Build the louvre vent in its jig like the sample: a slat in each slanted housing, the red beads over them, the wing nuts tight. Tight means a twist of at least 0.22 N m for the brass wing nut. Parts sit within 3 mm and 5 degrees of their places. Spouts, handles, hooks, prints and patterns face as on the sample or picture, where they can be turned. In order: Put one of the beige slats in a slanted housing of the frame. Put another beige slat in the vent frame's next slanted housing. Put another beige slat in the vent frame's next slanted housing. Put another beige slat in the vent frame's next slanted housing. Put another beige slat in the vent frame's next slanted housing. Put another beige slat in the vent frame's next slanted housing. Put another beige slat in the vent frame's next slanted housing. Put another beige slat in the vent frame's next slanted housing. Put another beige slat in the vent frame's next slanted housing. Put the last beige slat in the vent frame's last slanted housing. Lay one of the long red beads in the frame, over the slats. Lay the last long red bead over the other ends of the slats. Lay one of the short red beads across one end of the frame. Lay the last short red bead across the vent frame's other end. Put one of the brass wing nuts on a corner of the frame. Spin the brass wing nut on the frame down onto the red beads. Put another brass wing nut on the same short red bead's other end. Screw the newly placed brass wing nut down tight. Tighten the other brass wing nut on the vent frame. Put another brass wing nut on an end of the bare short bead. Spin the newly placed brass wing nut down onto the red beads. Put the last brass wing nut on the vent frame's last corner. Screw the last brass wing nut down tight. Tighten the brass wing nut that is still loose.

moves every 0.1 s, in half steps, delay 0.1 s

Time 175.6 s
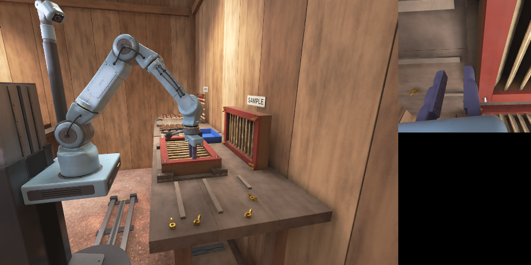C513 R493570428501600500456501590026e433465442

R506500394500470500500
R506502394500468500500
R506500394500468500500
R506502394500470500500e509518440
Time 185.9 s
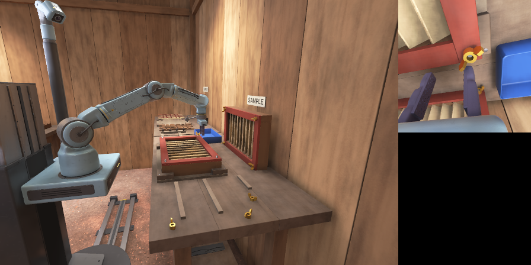C513 R503573549501600500477500597044e438505504

R468500481500488500500
R464498493500490500500
R465500510498490501500
R470500523498488501500
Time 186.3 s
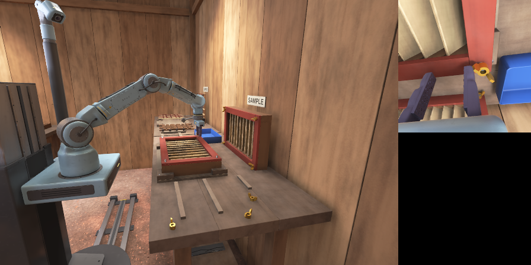C513 R497573546500600500469500595044e434496501

R482500534500488500500
R496500537500488500500
R510502537500488500500
R523502530500488500500
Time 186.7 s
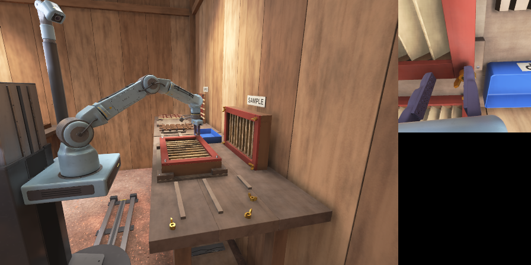C513 R494573553501600499461501592044e433497504

R533500516502490499500
R537500504502490499500
R536502488500490500500
R530502475500488500500
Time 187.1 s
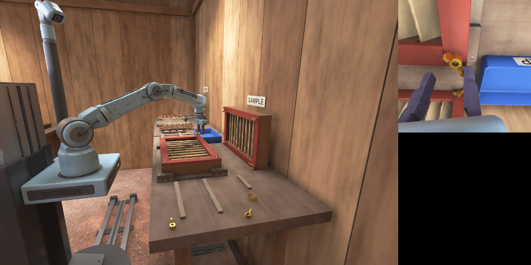C513 R501573555500600500453500588044e437506506

R516500467500488500500
R504500461500490500500
R488500464500490500500
R474500473500488500500
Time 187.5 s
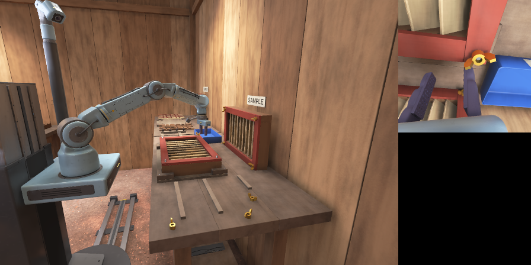C513 R504574548500600500446500584044e440504502

R466498486500488500500e474458498
R463498502500490500500e472470505
R467500520500490500500
R476502527500488500500
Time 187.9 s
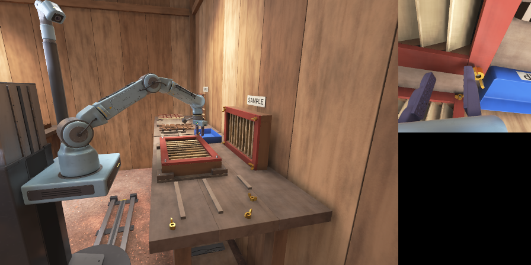C513 R497574547501600500439500579044e435496501

R487502536500488500500
R501500540500488500500
R518500534500488500500
R529500524500488500500
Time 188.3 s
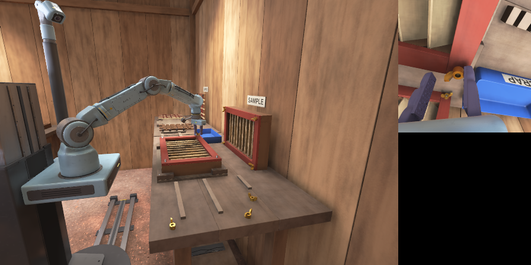C513 R495574554501600500432501574044e434498504

R537502510500490500500
R539502495500490500500
R531502481500490500500
R521500469500488500500
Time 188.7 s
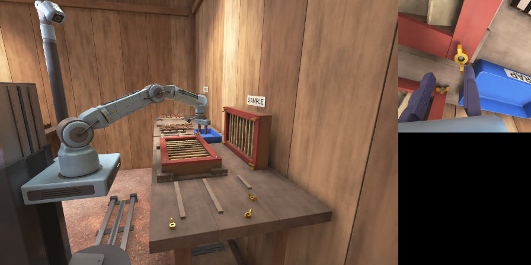C513 R502574555500600500427500568044e439508505

R509500463500488500500
R495500461500490500500
R480500471500490500500
R469500479500490500500
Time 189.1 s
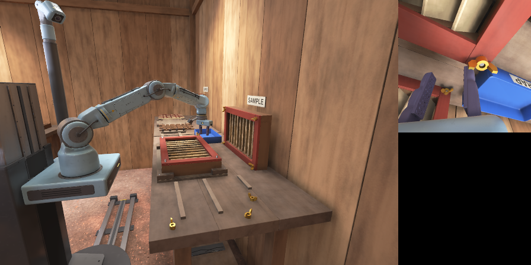C513 R503574548500600500421500562044e440504501

R465498495500488500500
R465498510500488500500
R472500524500490500500
R479500532500490500500
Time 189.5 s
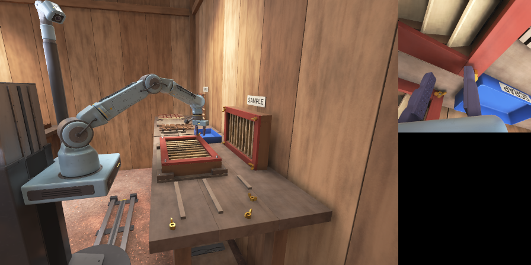C513 R497574548500600500416500555044e437496499

R494502538500488500500
R510502537500488500500
R525502530500488500500
R534500518500488500500
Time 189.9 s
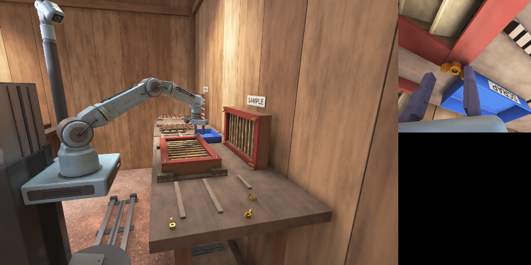C513 R496574555501600500412501547044e436500503

R537500502500490500500
R536500488500490500500
R528502476500490500500
R518502466502488499500
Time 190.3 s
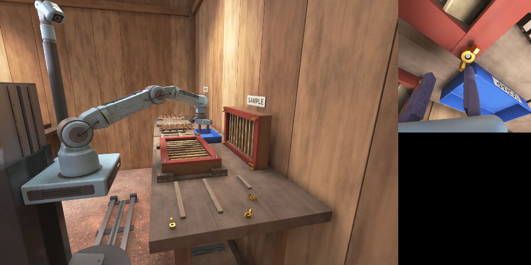C513 R503574555500600499408500540044e441510504

R502500461502488499500
R486498465500490500500
R474500473498490501500
R466500488500488500500
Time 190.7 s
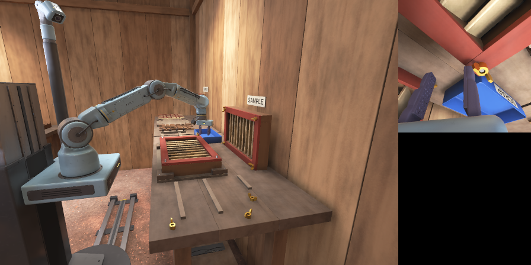C513 R502574547500600500405500531044e441500498

R463500504500488500500
R465500516500490500500
R474500530500490500500
R488500538500488500500
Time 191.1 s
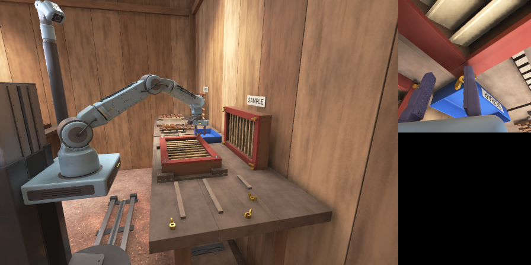C513 R496574550501600500403501523044e437497499

R502500537500488500500
R514500535500488500500
R521502525500492500500
R519502513500494500500
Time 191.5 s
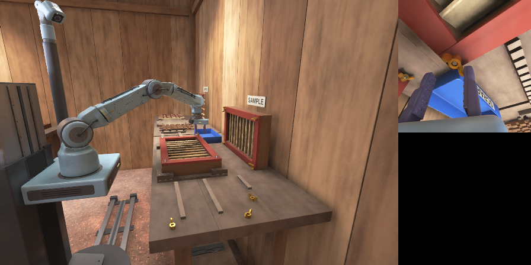C513 R497574556501600500401501515044e438502502

R511500502
R506500500
hold
hold
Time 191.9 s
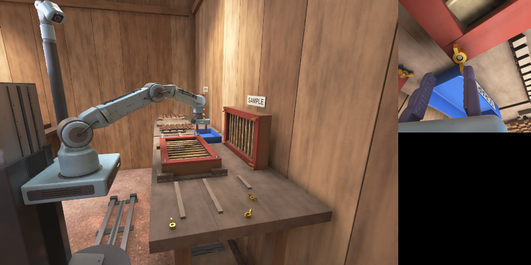C513 R499574557501600500401501513044e440507503

hold
R500488500
R497472497500502500500
R495454480500508500500
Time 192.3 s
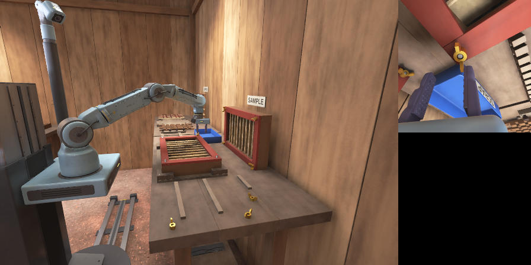C513 R499573557501600500401501514044e440506503

R495450460500516500497
R495470430500528500500
R494494407500536500497
R492504395500542500500
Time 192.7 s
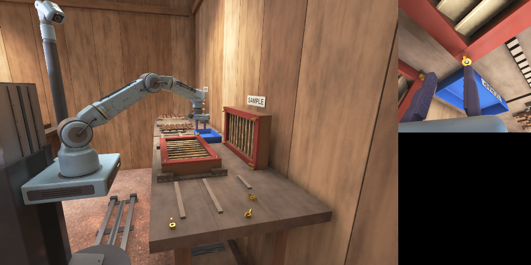C513 R498565546501600500404501529040e437494497

R493504393500544500497
R492506391500544500500
R492506391498544501500
R490504391498544501500
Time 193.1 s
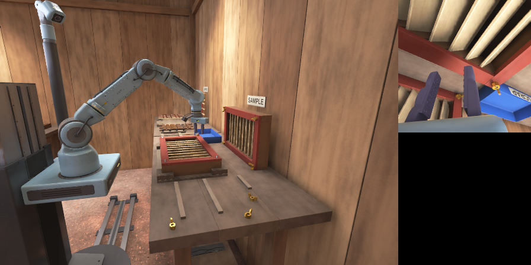C513 R496567522501600500419501559036e434480486

R492504391500542500496e485464461
R494506390500542500500e487468462
R493506393500544500500e491474463
R492506391500544500500
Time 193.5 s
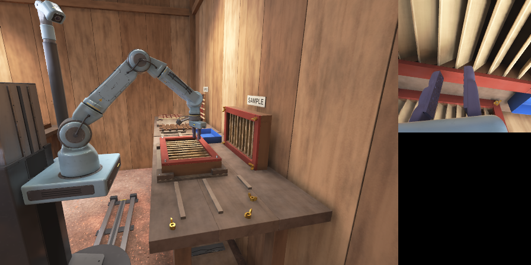C513 R494568498501600500442501582032e430472476

R493504393500542500496
R493504393499542503500
R492504391499544503500
R493504393500544500500
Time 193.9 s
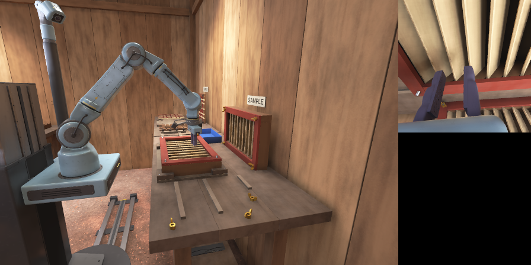C513 R493569474500600500472500596028e429467467

R493504393500544500500
R493504393500544500500
R493502393498542501497
R492500391498542501497
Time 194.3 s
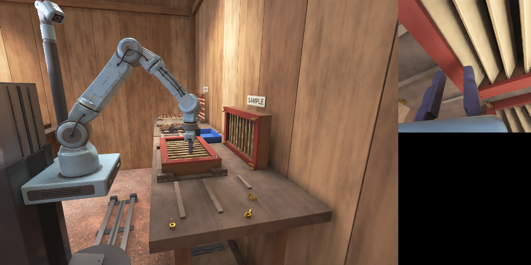C513 R491570451500600500505500600028e430465459

R492500391500544500500
R492500391500544500500
R493500393500544500500
R493500393500544500500
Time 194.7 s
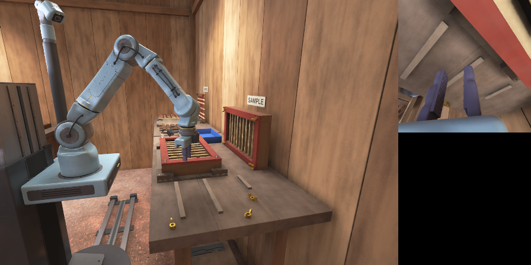C513 R489570427500600500538500593025e431464450

R494500390500544500500
R494500390498544501500e521516463
R492502391498544501500e524518464
R493504393500542500500e524520458
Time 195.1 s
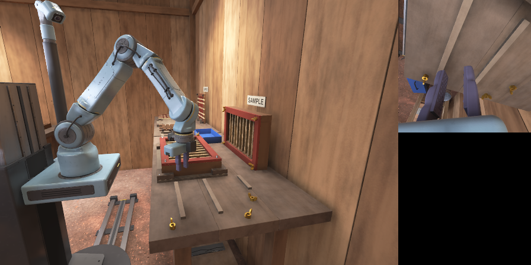C513 R487570400500600500569500572025e436468439

R492508391500542500500
R494524396500542500500
R494540403500540500500
R495552411500536500500
